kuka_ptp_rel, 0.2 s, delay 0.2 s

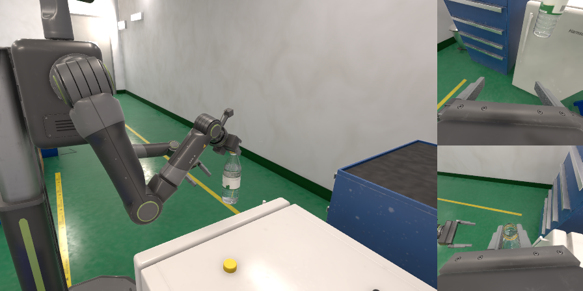R joints 14 3 123 19 -86 -13, 553 -158 998, 72 33 -62, 42 -91 0, 28. L joints 11 3 75 58 -62 -77, 543 84 770, 40 -74 -54, -88 -47 0, 110. Torso joints 763. Camera 54 -886 1342, 48 81 -35, 87 -50 4

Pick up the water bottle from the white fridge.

R: PTP_REL {A1 -2.32, A2 -3.10, A3 -6.86, A4 -0.32, A5 7.63, A6 -5.86}
R: GRIP(23.3)
L: PTP_REL {A1 1.76, A2 -2.02, A3 -3.95, A4 -0.86, A5 0.01, A6 -2.86}
